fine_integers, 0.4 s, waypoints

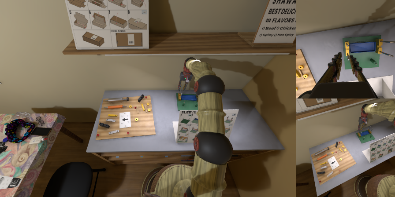R 816 58 173, 2 -1 -100, 12 -99 1, 28. Base. Camera 56 208 932, 60 14 -79, 22 -98 0
81595,5823,17333,31276,1875,294,2782,0,0,0

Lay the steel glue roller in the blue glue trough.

69927,16447,17351,31423,-3393,1027,6184,22,0,-1
